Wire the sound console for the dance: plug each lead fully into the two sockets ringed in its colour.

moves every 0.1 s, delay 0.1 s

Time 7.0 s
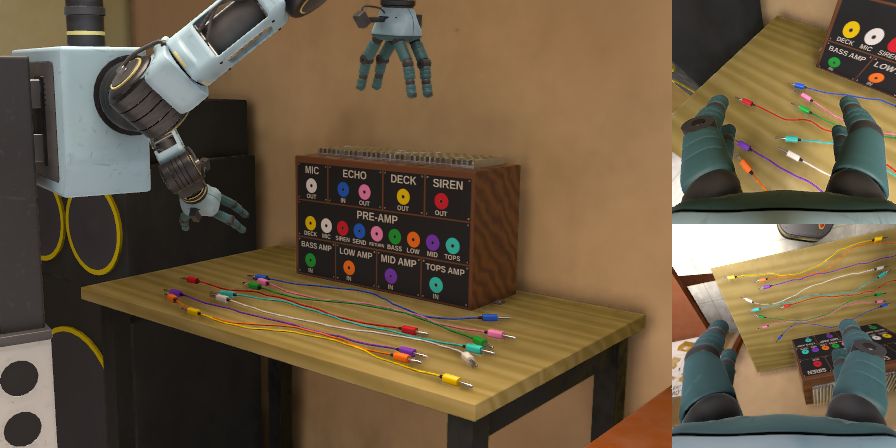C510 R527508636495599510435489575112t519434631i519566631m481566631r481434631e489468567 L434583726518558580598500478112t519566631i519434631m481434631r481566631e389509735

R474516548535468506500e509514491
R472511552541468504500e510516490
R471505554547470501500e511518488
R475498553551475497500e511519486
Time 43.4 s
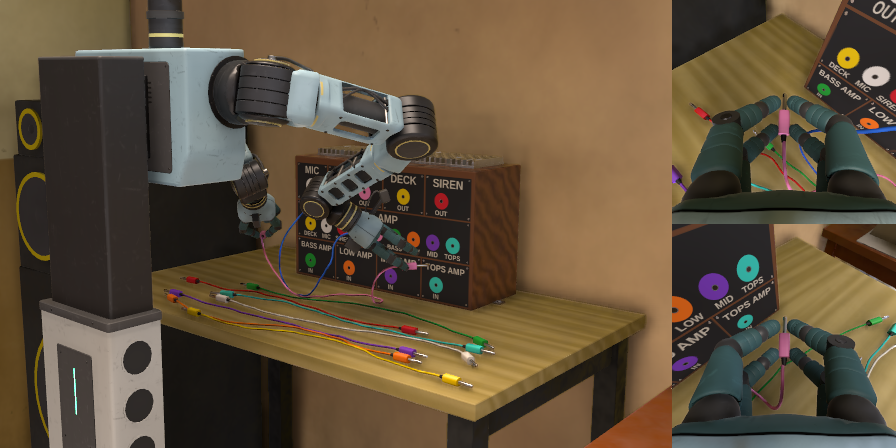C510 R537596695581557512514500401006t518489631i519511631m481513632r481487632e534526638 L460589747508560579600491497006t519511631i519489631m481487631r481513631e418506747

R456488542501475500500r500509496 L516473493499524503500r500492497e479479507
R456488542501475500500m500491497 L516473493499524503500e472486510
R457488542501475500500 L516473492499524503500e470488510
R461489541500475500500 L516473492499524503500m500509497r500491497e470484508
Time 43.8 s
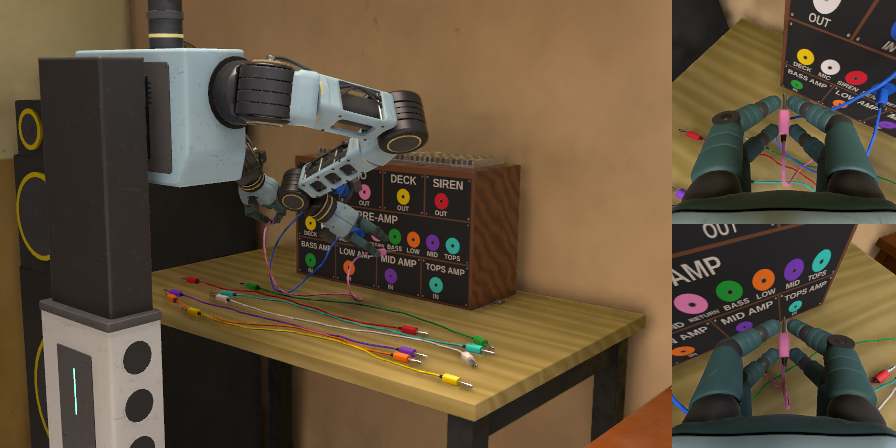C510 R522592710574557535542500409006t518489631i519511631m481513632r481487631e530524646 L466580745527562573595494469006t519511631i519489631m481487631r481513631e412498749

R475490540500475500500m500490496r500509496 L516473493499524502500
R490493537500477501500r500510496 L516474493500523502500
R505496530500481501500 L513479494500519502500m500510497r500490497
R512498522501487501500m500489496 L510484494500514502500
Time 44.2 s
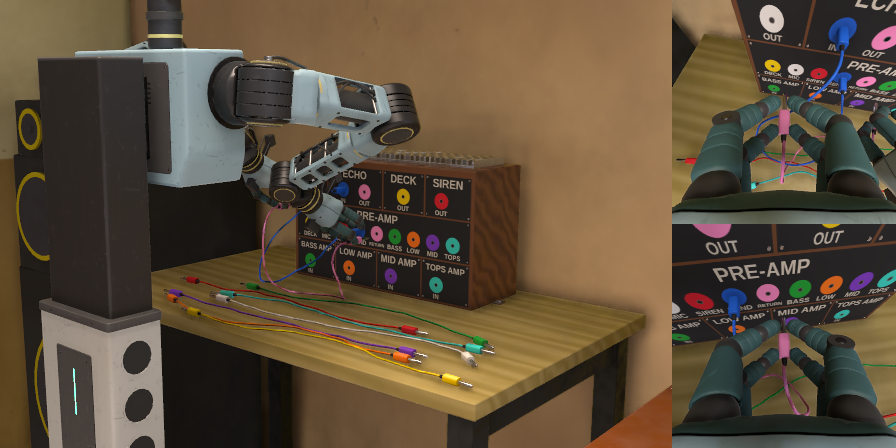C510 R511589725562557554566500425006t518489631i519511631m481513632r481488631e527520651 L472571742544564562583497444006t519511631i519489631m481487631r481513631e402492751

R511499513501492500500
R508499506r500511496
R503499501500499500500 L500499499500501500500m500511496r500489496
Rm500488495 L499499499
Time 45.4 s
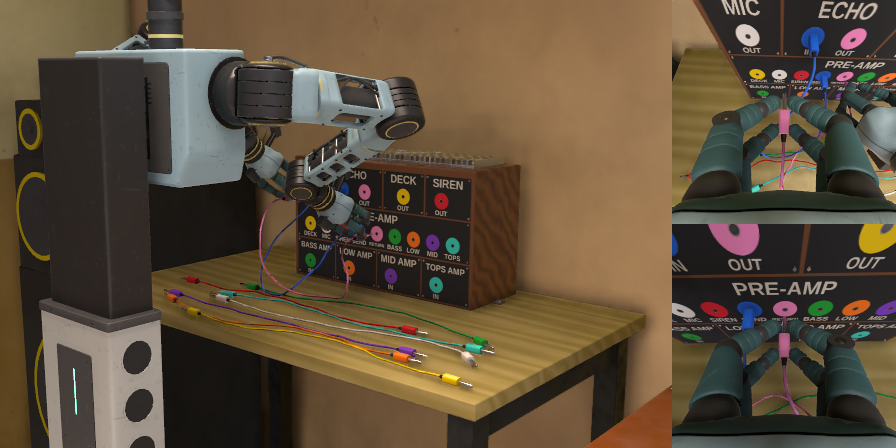C510 R515588731554557561575500434006t518489631i519511631m481513631r481487632e529518649 L475567741551565556575498434006t519511631i519489631m481487632r481513632e398488751

R506501505 Lm500513494
R508501507500501500500
R509500508
R509499508501501499500r500514494
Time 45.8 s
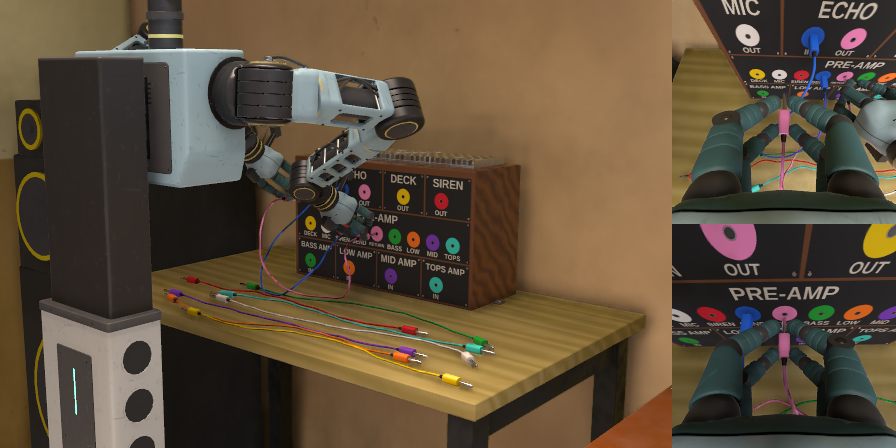C510 R516589733555557561575500433006t518489631i519511631m481513631r481488632e529518649 L475567741551565556575498434006t519511631i519489631m481488631r481512631e398488751

R508498509503500498500m500485494 Lr500486494
R509498510506500495500 Lm500514494
R509499510510500491500
R509500509513500488500m500485493r500514494
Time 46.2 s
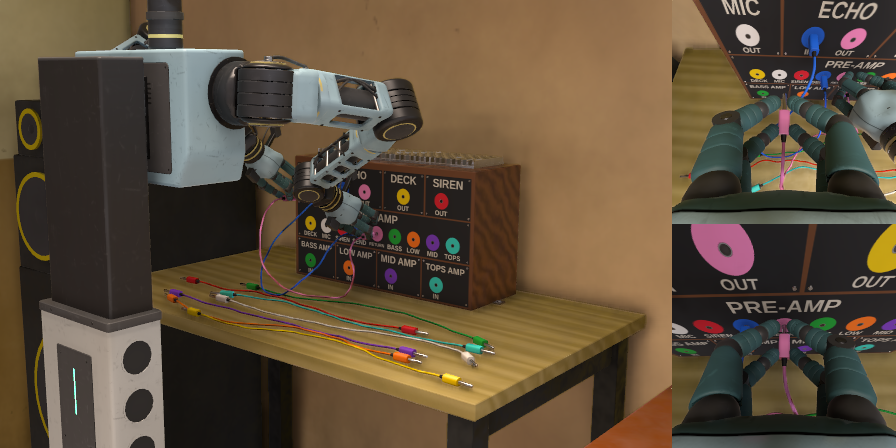C510 R520589737557553563574500433006t518489631i519511631m481513631r481488631e528519650 L475567741551565556575498434006t519511631i519489631m481488631r481512631e399488751

R509502509516500486500m500484493
R508502508516500486500r500514494 Lr500485494
R507502508514499488500 Lm500515494
R505501506510499491500
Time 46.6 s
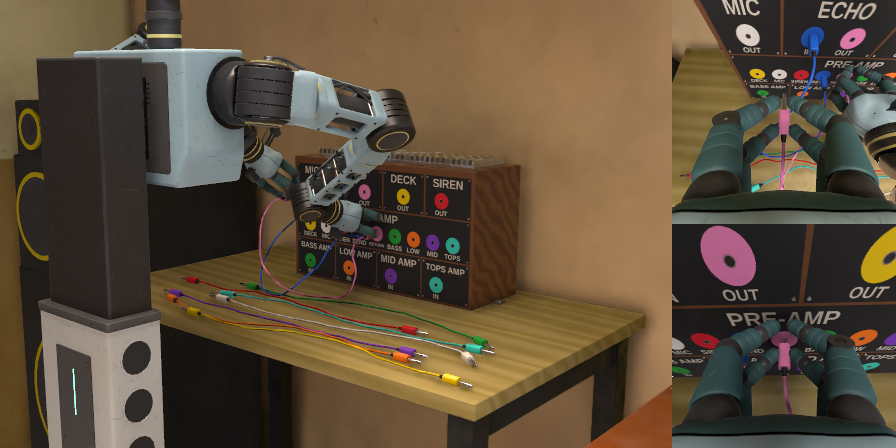C510 R522588739563533570574500433006t518489631i519511631m481512631r481488631e525524652 L474567741551565556575498434006t519511631i519489631m481488631r481512631e399489751

R505501506r500514494
Ri500501500m500483493r500514494 L501501501m500515493r500485493
hold
Lr500484493
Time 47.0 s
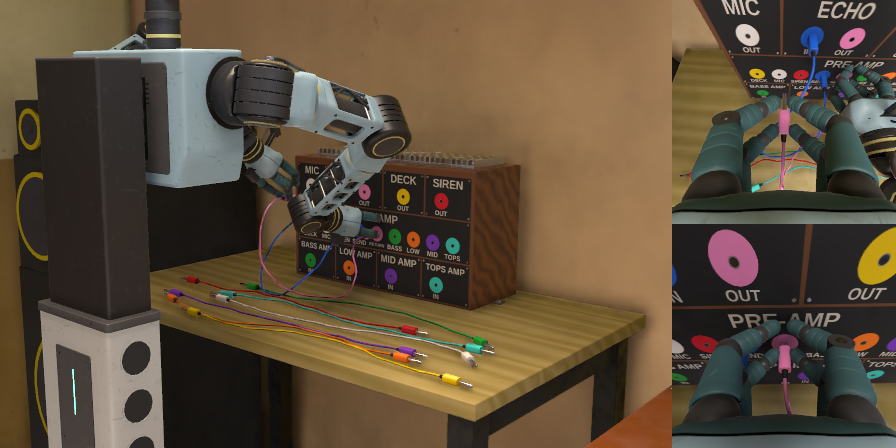C510 R522588739564525572575500434005t518489631i519511631m481513631r481489631e523527653 L474567740551565556575498434006t519511631i519489631m481488631r481512631e399489751

Rm500482493 Lm500516493
Rt501499501
Ri500501501r500514495
Rm500481493
Lr500483493
hold
Rt501498501m500480492
R504500505t500505500i500495500m500493497r500504498 Lm500517492r500483492
R504500504m500497499r500501500
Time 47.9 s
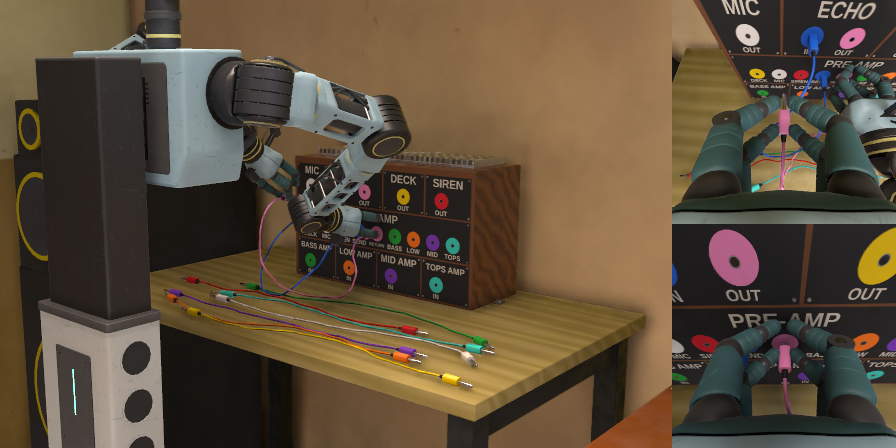C510 R522588739564525572575500434005t519489631i519511631m481513632r481488631e523527653 L474567740551565556575498434006t519511631i519489631m481488631r481512631e399489751

R503499502t500492500i500508500m500503499r500494500
R501499500t500488500i500512500m500503499r500493500
R500499498t500486500i500514500m500503499r500493500 Lr500482492
R499498497t500488501i500512501r500497500 Lm500518492
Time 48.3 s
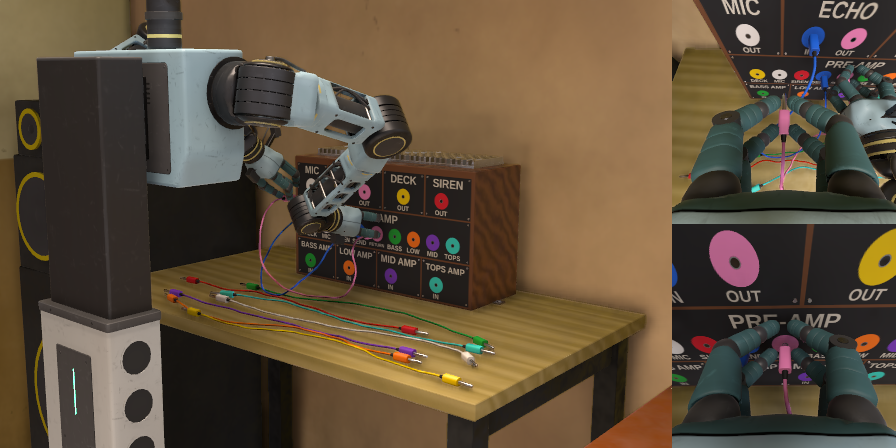C510 R522588739564524573575500434011t518486630i519513630m481516631r481483631e524527653 L475567741551565556575498434006t519511631i519489631m481488631r481512631e399489751

R497498496498500502500i500509500
R495498494495500505500t500496500i500503500m500498500r500502500
R492499491490500509500t500511497i500483495m500484494r500516494
R490499488486500512500t500524491i500466485m500469484r500531484 Lr500482491
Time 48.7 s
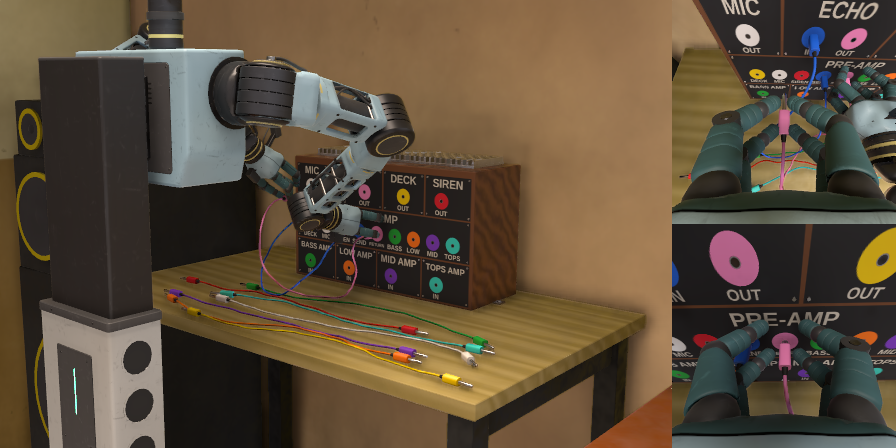C510 R521588738564529572575500434030t518477631i519523631m481517631r481482631e524526653 L475567741551565556575498434006t519511631i519489631m481488631r481512631e399489751

R490499488485500513500t500503501i500498501m500503501r500498501
R491500490487499512500t500495503m500506502r500494502 Lr500481491
R492500492491499508500t500497504i500506506m500503502r500496502
Ri500501503r500498501 Lm500519491
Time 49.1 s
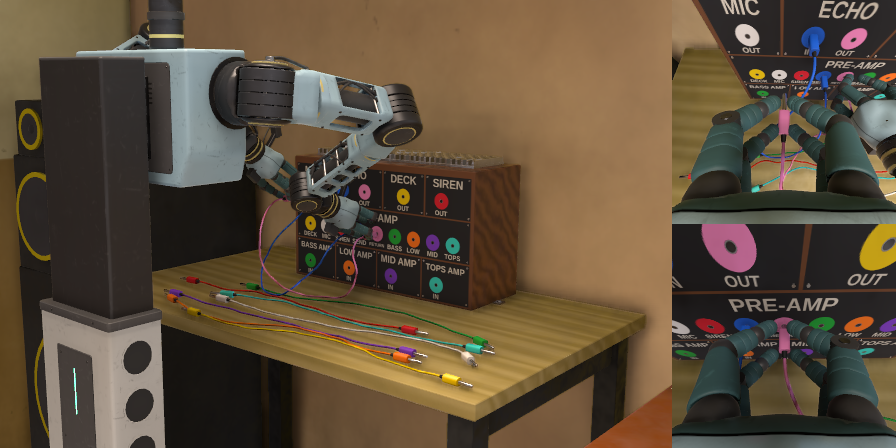C510 R518589735558548566575500434012t518484630i519513630m481515631r481485631e528521650 L475567741551565556575498434006t519511631i519489631m481488631r481512631e399489751

R499500499498500502500t500504500i500497501
R501500501t500505500i500495500
R502500501t500505500i500494500
R502499501t500505500 Lm500520491r500481491
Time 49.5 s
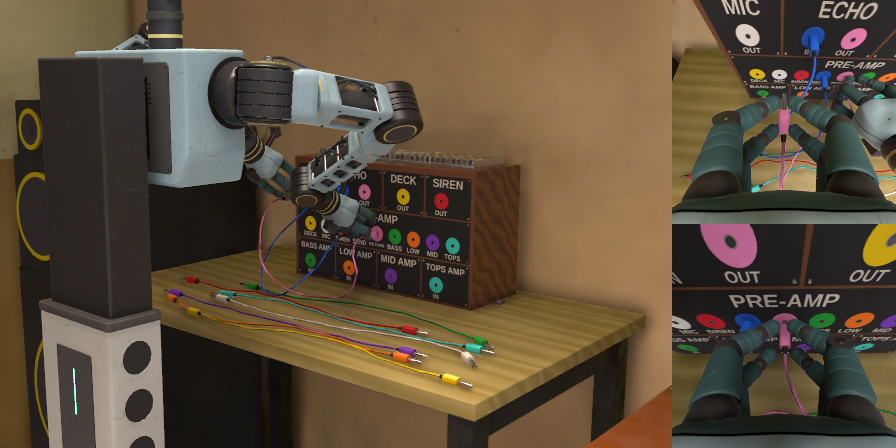C510 R518589735557551564575500434006t518489631i519511631m481516632r481484631e528520650 L475567741551565556575498434006t519511631i519489631m481488631r481512631e399489751

R503499502t500505500i500495500
R505499504501500499500t500503499i500495498m500493498r500507498
R506500506t500512493i500481489m500478490r500521491
R507500507502500499500t500509495i500485492m500483493r500516494 Lr500480491
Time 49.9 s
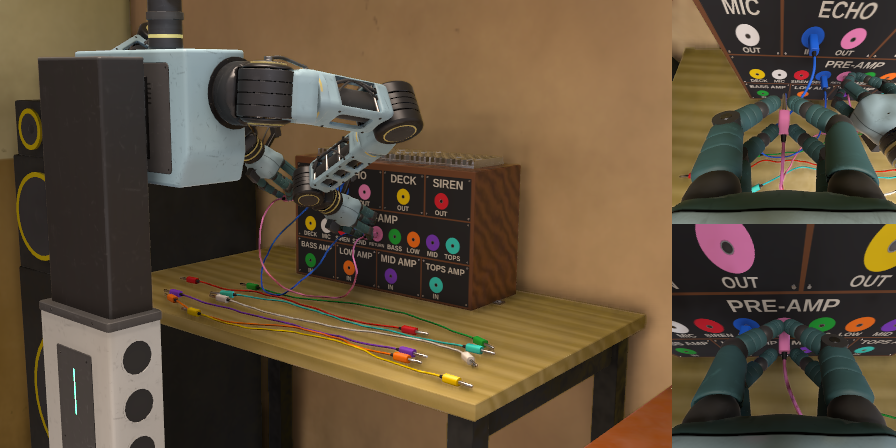C510 R519589736557551565575500434000t518493631i519506631m481513631r481487631e528520650 L475567741551565556575498434006t519511631i519489631m481488631r481512631e399489751

R507500508502500499500t500502499i500495498m500495499r500504499
R509500510502500498500i500496498
R509501510 Lm500521490r500480490
R507501508t500502499i500496498m500494498
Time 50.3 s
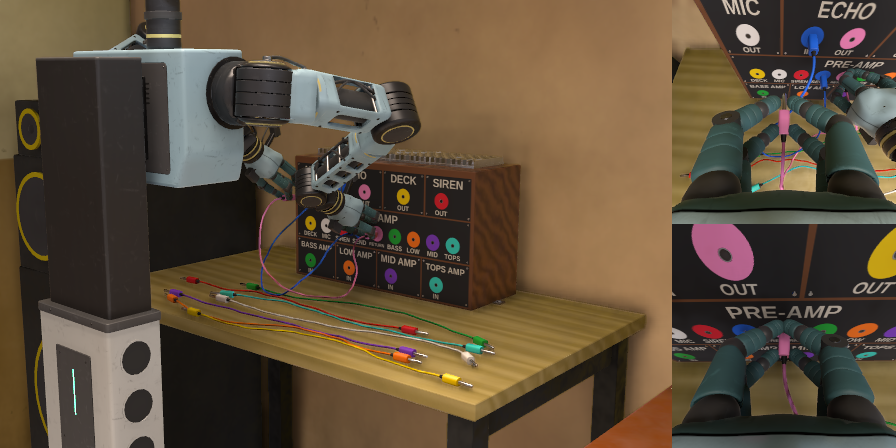C510 R521589738557549565575500434000t518493631i519506631m481513631r481487631e528520650 L474567741551565556575498434006t519511631i519489631m481488631r481512631e399489751

R504500504t500506497i500490495m500488495r500510496
Rt500517490i500474483m500471484r500527485
Rt500527482i500462469m500459470r500540472
R503499504501500500500t500528480i500460465m500458466r500542468 Lr500479490
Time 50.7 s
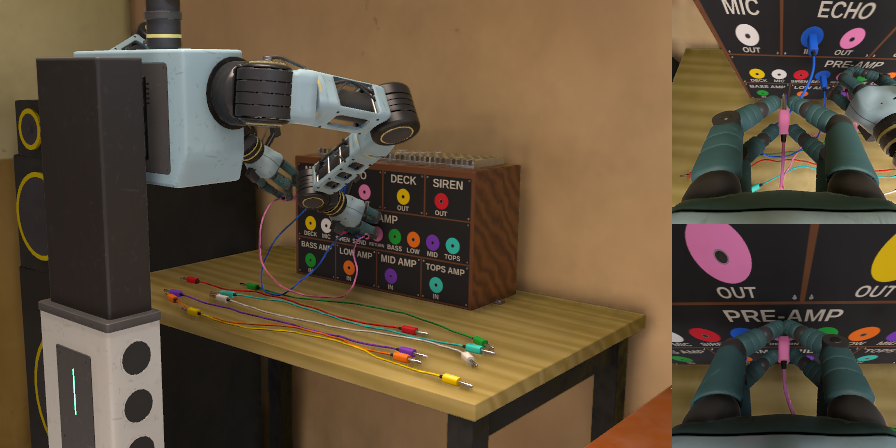C510 R522589738558549565575500434000t518495629i519505630m481512631r481488630e527521651 L474567740551565556575498434006t519511631i519489631m481488631r481512631e399489751

R503499504t500527482i500460466m500458467
Lm500522490
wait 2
R500500500500500500500 Lr500479489
Rt500526482i500461466 Lm500522489
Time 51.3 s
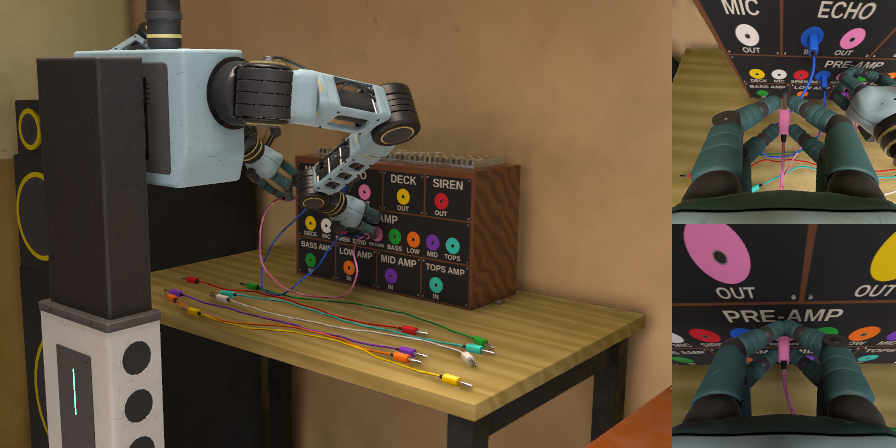C510 R522589738558549566575501434000t518496629i519505630m481511631r481488630e527521651 L475567741551565556575498434006t519511631i519489631m481488631r481512631e399489751

Rt500525482i500462466
Rt500524482i500463466 Lr500478489
R500500501
Rt501522483i500464467m500459468r500540470
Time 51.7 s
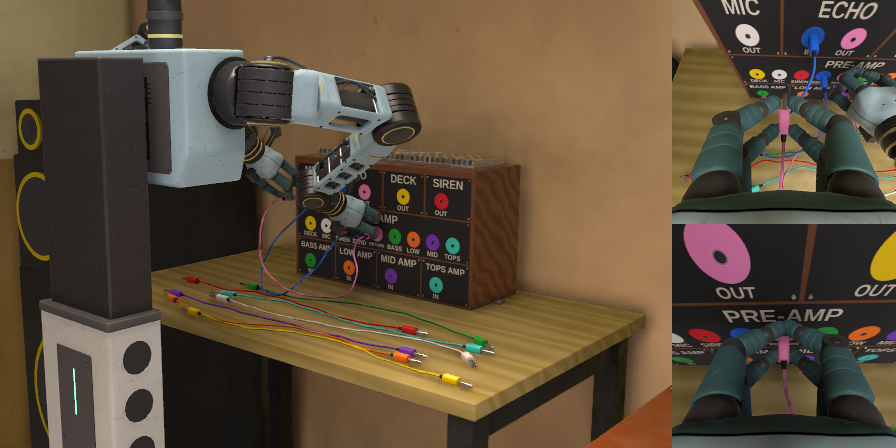C510 R522589738558549566575501434000t518496629i519505630m481511631r481488630e528521650 L475567741551565556575498434006t519511631i519489631m481488632r481512631e399489751

Rt501517488i500471476m500465477r500534478
Rt500511492i500479484m500472484r500527485
Rt500506496i500488491m500480490r500519491 Lm500523488
Rt500499500i500498498m500490496r500509497
Rt500496502i500503501m500495498r500504499
Ri500503501
Rm500494498 Lr500477488
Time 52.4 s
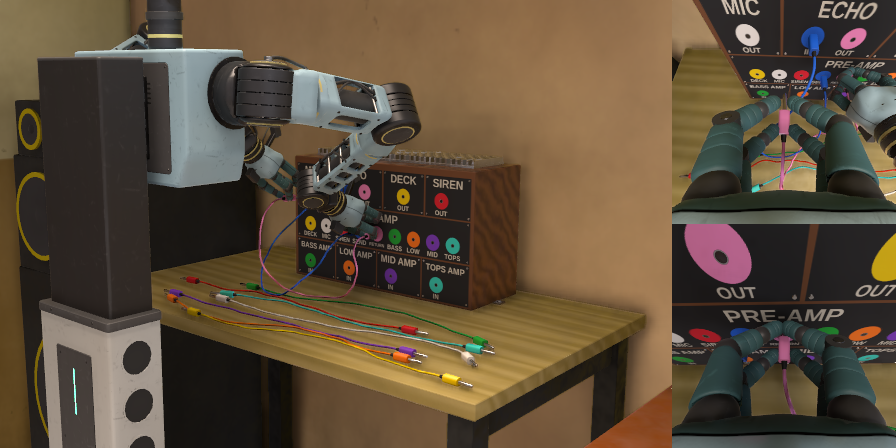C510 R522589738557549565575501434000t518492628i519505628m481513631r481487631e527521650 L475567741551565556575498434006t519511631i519489631m481488631r481512631e399489751

Rt500508496i500488494m500481492r500517493
Rt500520488i500472480m500466479r500532480
Rt500526482i500464469m500457467r500541468
Rt500521485i500468471
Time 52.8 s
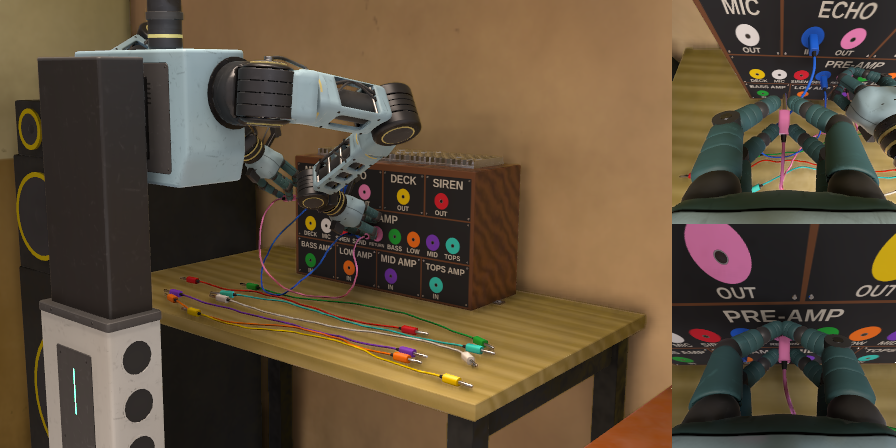C510 R522589739557549566575501434000t518494627i519503627m481512631r481489630e527521650 L475567741551565556575498434006t519511631i519489631m481488631r481512631e399489751

Rt500514490i500478482m500466478r500532479 Lm500523487
R500499500t500497500i500501498m500487494r500512494
R500498499t500484504i500520505m500504500r500496501 Lm500524487
R499497499t500483504i500522505m500506500r500494501
R499497499500500499500t500488503i500517505m500506500r500494501
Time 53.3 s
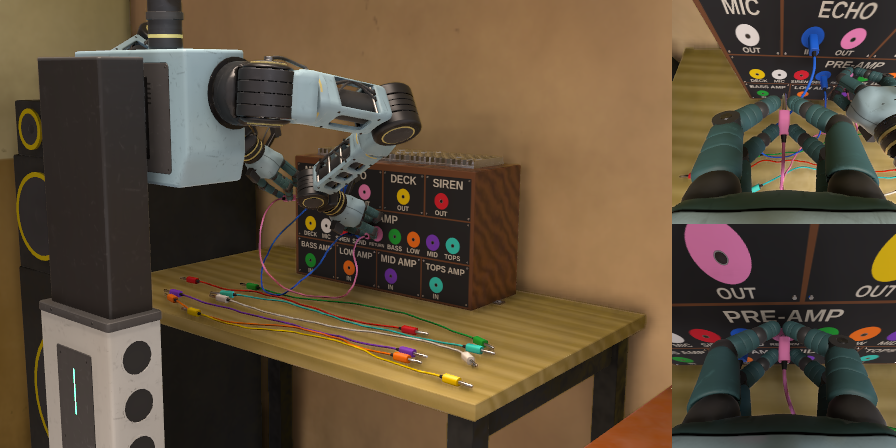C510 R522589739557549566575501434010t518485629i519511628m481514631r481486631e528521650 L475567741551565556575498434006t519511631i519489631m481488631r481512631e399489751

R499497499t500496502i500507502 Lr500476487
R497498496499500500500t500502499i500494498m500491497r500508497
R495499493499500501500t500515494i500477489m500474488r500525488
R493501491498500502500t500525487i500463477m500462476r500538476
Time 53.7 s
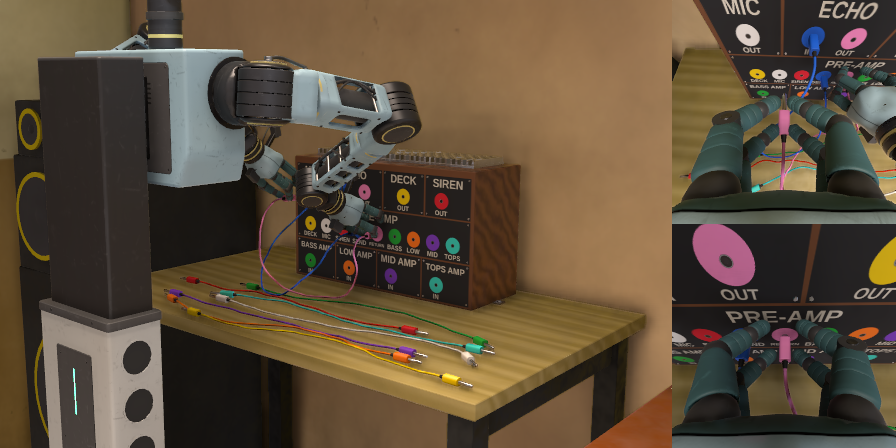C510 R521588738558549565575500434022t518479630i519518630m481514630r481486630e528520651 L475567741551565556575498434006t519511631i519489631m481488631r481512631e399489751

R492501491i500469480m500465477r500535476
R491501490t500513493i500482488m500465476r500536475
Rt500514493i500481488m500462473r500538472
Rt500515492i500480486m500462471r500538471
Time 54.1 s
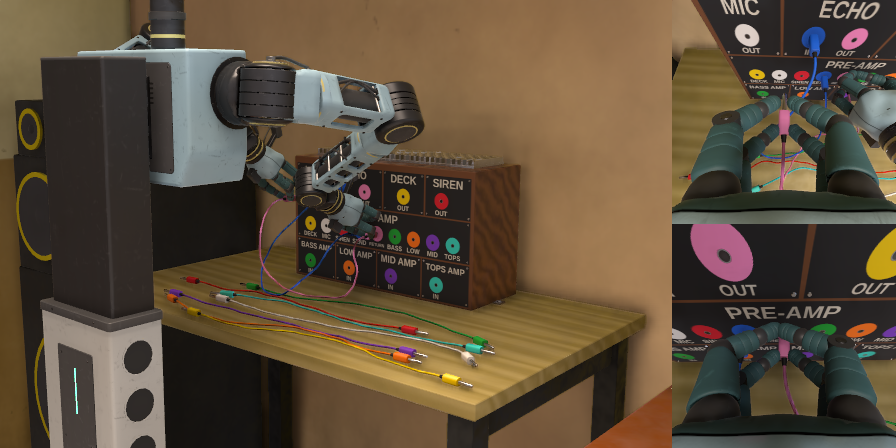C510 R521589737557550565575500434000t518491625i519501622m481512629r481489629e528520650 L475568742551566556575498434006t519511631i519489631m481488631r481512631e399489751

R493501493i500479486 Lr500475487
R494501495t500511495i500486491m500467478r500533478
R496501496t500505498i500494497m500474485r500526485 Lm500525487
R498500498t500499501i500502501m500483491r500518491
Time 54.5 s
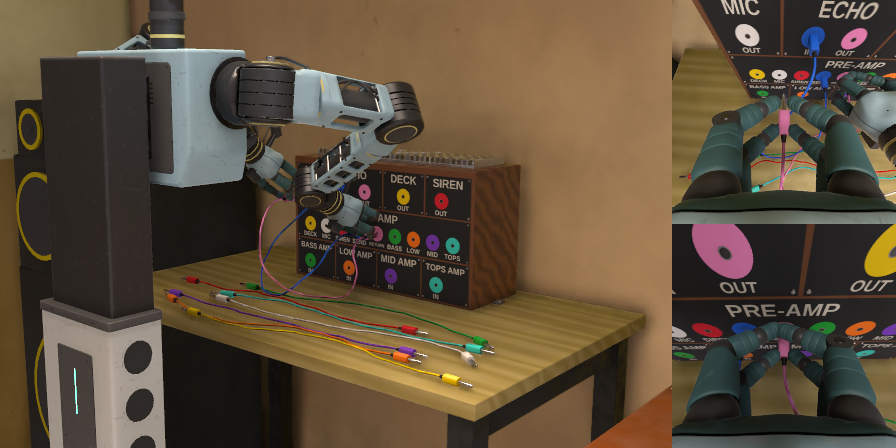C510 R520589737558550565575500434000t518490626i519500623m481512630r481488630e528520650 L475567741551565556575498434006t519511631i519489631m481488631r481512631e399488751

R500501500t500493503i500511505m500492497r500509497 Lr500475486
R502501503500500500500t500488504i500517506m500499499r500502499
R504501505501500499500t500495502i500507503m500491496r500509496
R507501507t500512495i500485492m500474486r500526486
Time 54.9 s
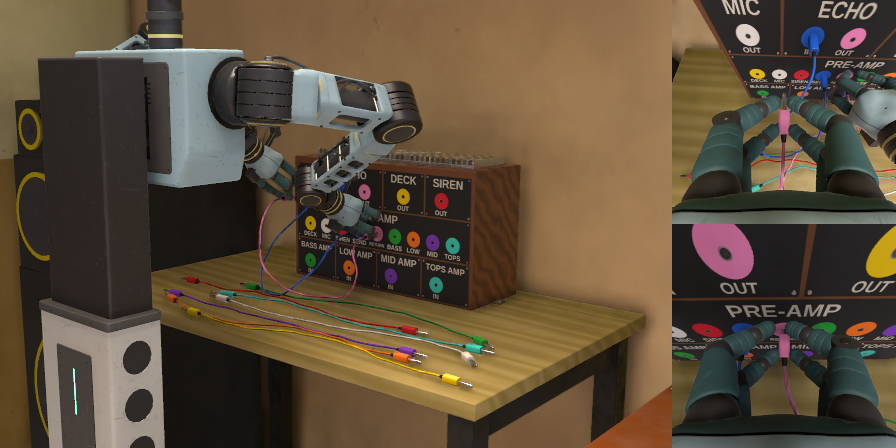C510 R520589737557550565575500434014t518482629i519512628m481513630r481488630e528520650 L474567741551565556575498434006t519511631i519489631m481488631r481512631e398489751

R508501508501500499500t500525486i500467477m500461472r500538472
R508501508501500499500t500523487i500469478m500461471r500539471
Rt500513493i500482487m500463475r500536475 Lr500474486
Rt501506497i500490494m500470482r500529482
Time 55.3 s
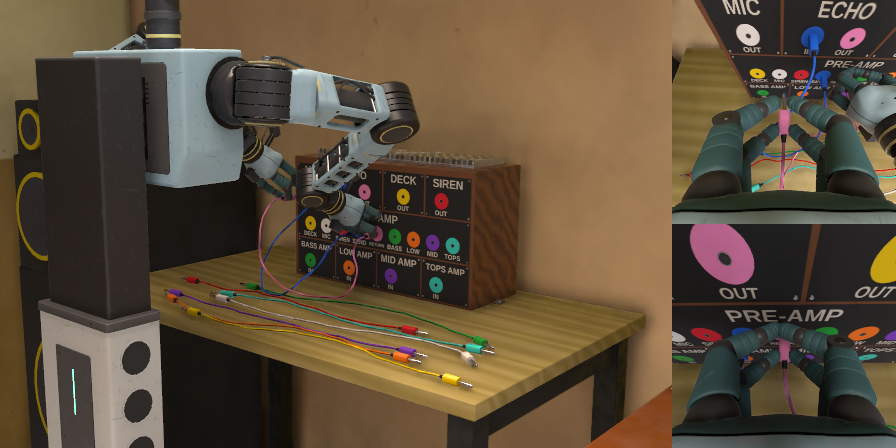C510 R521589738558550565575500434000t518491625i519501622m481512629r481489629e527520651 L474567740551565556575498434006t519511631i519489631m481488631r481512631e399489751

Rt501500500i500498499m500478489r500521489 Lm500525486
Rt500494503i500507503m500487495r500513495
R505501504t500489504i500516506m500496499r500503499
Rt500489504i500517506m500498500r500501500 Lm500526486
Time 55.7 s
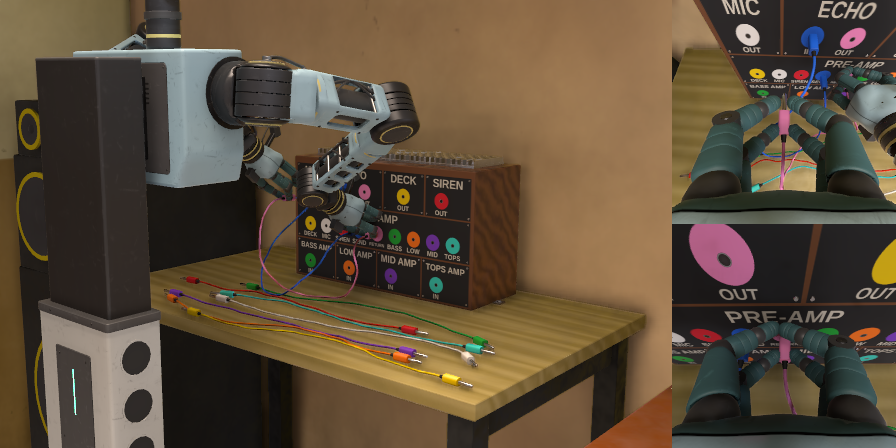C510 R521589739557550565575500434000t519489627i519502623m481513629r481489629e527520651 L474567741551565556575498434006t519511631i519489631m481488631r481512631e399489751

Rt500503498i500496498m500482492r500517492
Rt500515493i500474485m500466480r500532480 Lr500474485
Rt500522488i500465475m500460470r500539470
Rt500517491i500475482r500538472
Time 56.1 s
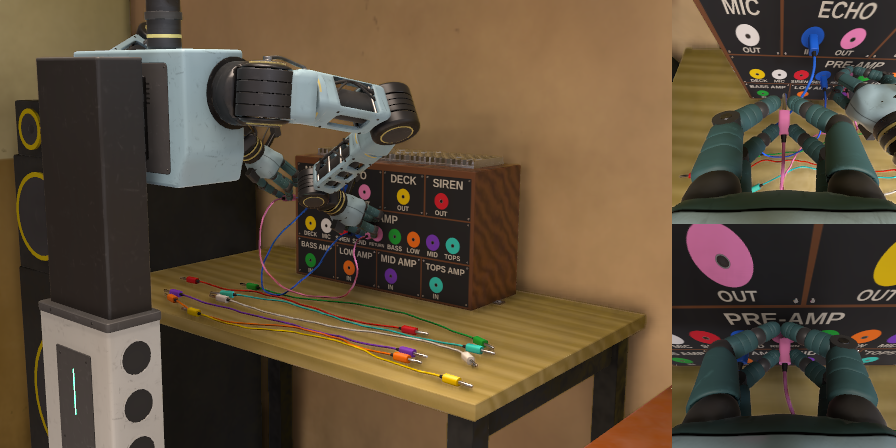C510 R522589739558549565575500434000t518491625i519502623m481512629r481489629e527521651 L475567741551565556575498434006t519511631i519489631m481488631r481512631e399489751

Ri500480486m500461471
Lr500473485
Rt500491506i500518509m500506502r500493502
Rm500507502r500491503
R502500501t500491505m500508503r500490503
R502499501t500490504i500511504
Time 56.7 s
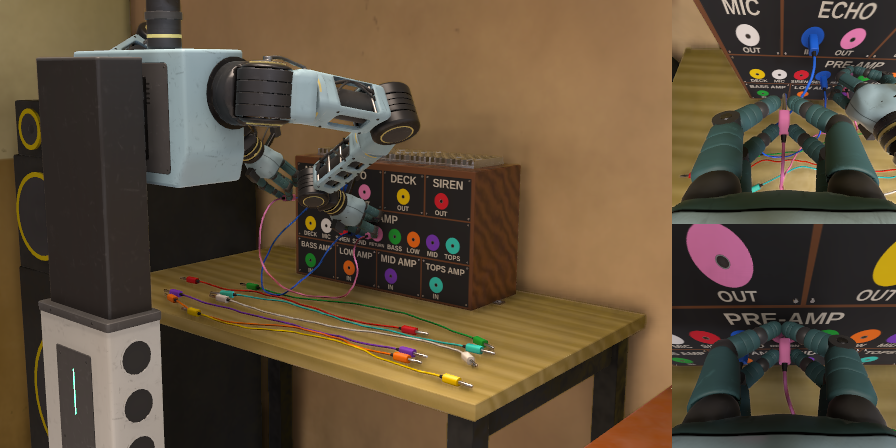C510 R522589739558549565575500434002t518490627i519508627m481515630r481486630e527520651 L474567741551565556575498434006t519511631i519489631m481488631r481512631e399489751

R501498501t500490504i500510504m500501501r500499501
R501498500t501491504m500499500r500502500
R501498500t501491503i500509503m500498499 Lm500527486
R499499498i500508503
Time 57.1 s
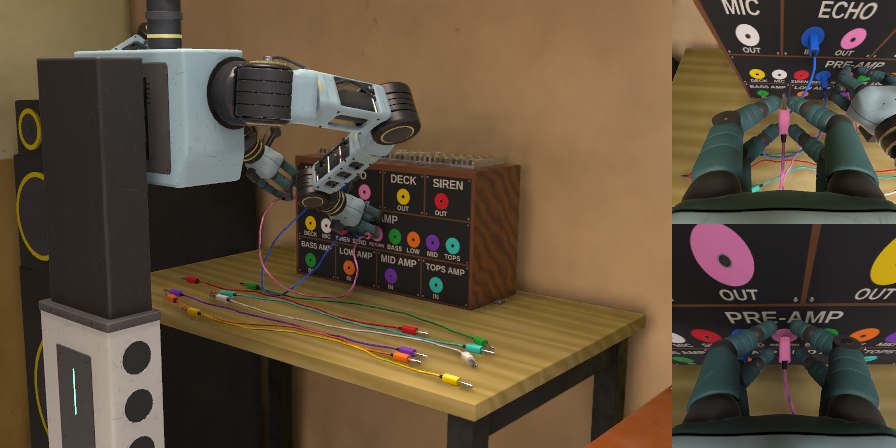C510 R522589739558549566575500434012t518485630i519514630m481519632r481480632e527520651 L475567741551565556575498434006t519511631i519489631m481488631r481512631e399489751

R496500495499500501500t501493502i500507502 Lm500527485
R493501492498500502500
R492501490498500502500t500506500i500495500m500495500r500507499
R493500491t500509499i500492499
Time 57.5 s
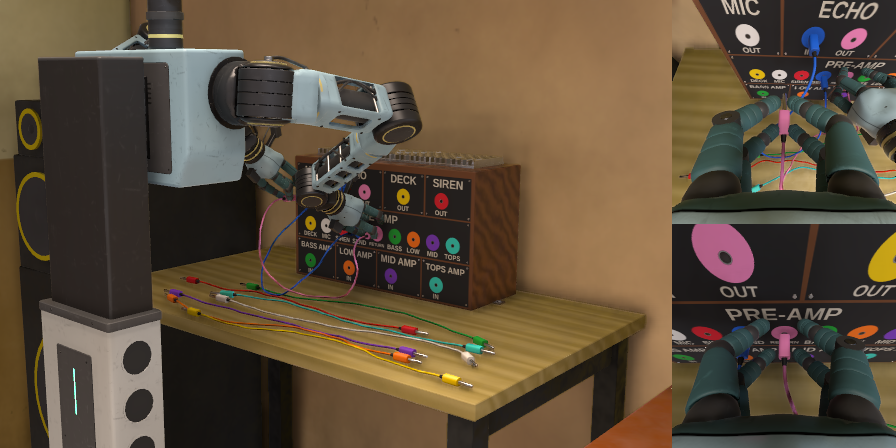C510 R521589737557550565575500434029t519477633i519522633m481518631r481482632e528520650 L475568741551565556575498434006t519511631i519489631m481488631r481512631e399489751

R495500494t500510498i500491498m500495500
Rt500509499i500492499m500495500r500505500 Lr500472484
R499500500t500507499i500493499m500495500r500504500
R501500501t500506500m500495500r500504500
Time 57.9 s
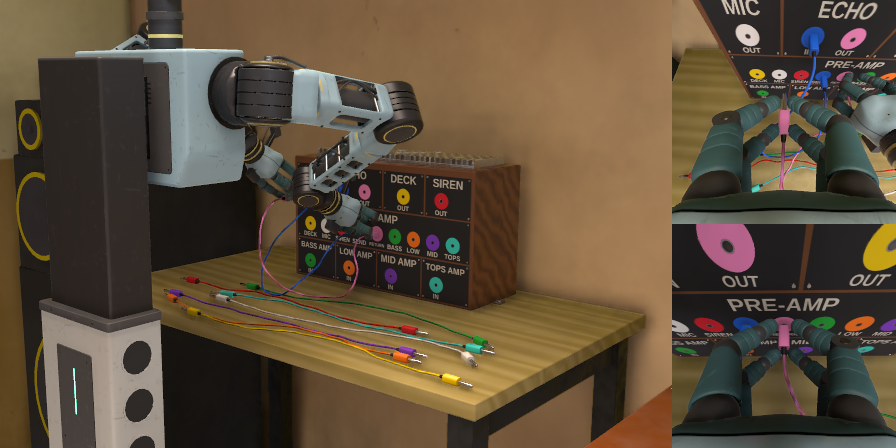C510 R519589735557551565575500434012t519487632i519515631m481513631r481488631e528520650 L475567741551565556575498434006t519511631i519489631m481488631r481512631e399489751

R502499501t500506500i500495500m500495500r500505500
R503499502t500505500i500495500m500499500r500499500 Lm500528484
R505499504t500506500i500495500m500500499r500499500
R507500507501500499500i500494499m500500499
